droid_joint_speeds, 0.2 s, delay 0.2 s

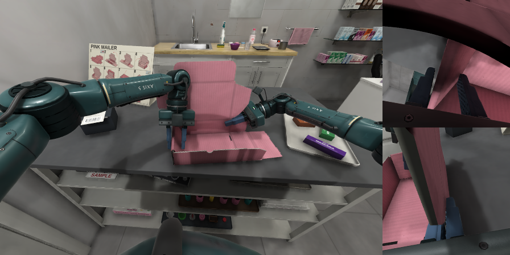R joints 75 54 -84 71 -26 69 -92, 539 -210 59, 4 93 -37, 100 -4 1, 3. L joints 96 3 -99 62 -63 103 -121, 451 -1 49, -40 10 -91, -3 -100 -9, 35. Torso joints 315. Camera 114 -11 394, 77 -10 -63, -12 -99 0

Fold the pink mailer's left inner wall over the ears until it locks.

[0.01, 0.00, 0.00, 0.00, 0.00, 0.00, 0.01, 1.00, 0.04, -0.49, -0.73, -0.90, 0.65, 0.38, -0.42, 0.69, -0.003]
